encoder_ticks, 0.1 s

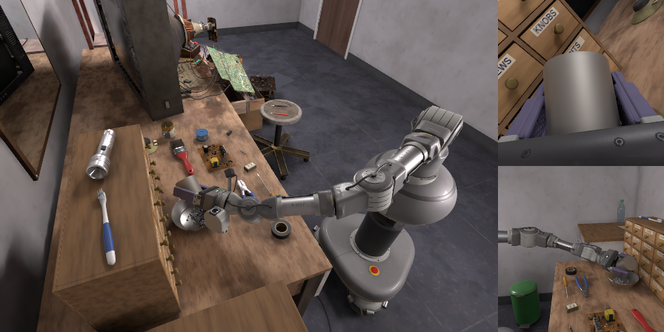R joints -26 96 -77 50 -31 22 -27, 846 -130 104, 72 -69 -6, -60 -58 -55, 70. Torso joints 16. Camera 875 462 742, -27 -67 -69, -93 35 3
1756,3140,1176,2612,1694,2302,1744,70,16

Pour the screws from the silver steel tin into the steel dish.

1756,3140,1175,2612,1694,2301,1744,61,16
